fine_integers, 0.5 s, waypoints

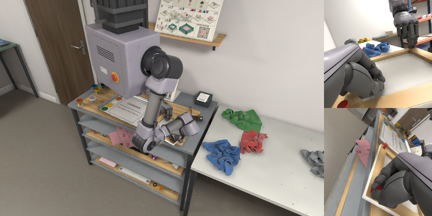R 222 -139 53, 9 9 -99, -6 99 9, 0, tips 15 40 123, 21 54 125, 5 56 126, -12 43 56, -28 40 51. L 355 45 40, -34 -48 -81, -22 88 -42, 0, tips 14 -42 123, 21 -52 126, 5 -51 125, -12 -41 60, -27 -39 55. Base. Camera -489 -709 1019, 57 55 -61, 70 -71 2
22244,-13888,5319,-810,30441,1368,0,1483,4039,12314,2105,5422,12513,500,5581,12552,-1180,4304,5553,-2765,3974,5120,35465,4519,3993,1953,-26616,6647,0,1409,-4245,12327,2086,-5227,12550,500,-5086,12462,-1152,-4112,6017,-2732,-3850,5469,0,0,0

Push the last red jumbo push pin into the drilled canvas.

22212,-13973,5411,-815,30461,1348,0,1581,4789,12064,2055,4972,12363,500,5134,12353,-1169,4308,5545,-2742,3982,5114,35147,4551,4972,2007,-26586,6512,0,1490,-3787,12345,2134,-5557,12596,500,-5443,12522,-1152,-4062,6217,-2744,-3847,5574,6,-27,2
